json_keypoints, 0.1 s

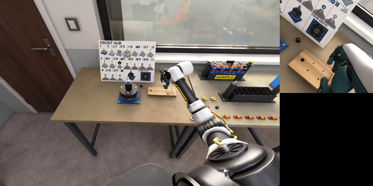R 532 -451 95, 4 18 -98, 95 -30 -2, 20, tips 16 22 107, 17 71 108, 6 43 74, -9 40 66, -21 39 59. Base. Head -27 46. Camera 68 -42 653, 61 -31 -73, -45 -89 0
{"arm": {"points": [527.2, -473.3, 212.8, 512.8, -445.4, 95.3, 550.6, -457.1, 94.5], "thumb": [16.4, 22.4, 106.7], "index": [16.9, 70.7, 108.0], "middle": [5.7, 43.1, 73.7], "ring": [-9.5, 39.8, 65.7], "little": [-20.9, 39.1, 59.2]}, "base": [0.0, 0.0, 0.000], "head": [-0.472, 0.804]}

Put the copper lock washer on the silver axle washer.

{"arm": {"points": [510.2, -504.1, 184.2, 496.9, -478.1, 66.0, 535.7, -491.6, 65.8], "thumb": [16.5, 22.1, 106.4], "index": [16.8, 71.9, 107.9], "middle": [5.7, 43.1, 73.5], "ring": [-9.5, 39.8, 65.9], "little": [-20.6, 39.1, 58.9]}, "base": [0.0, 0.1, 0.000]}
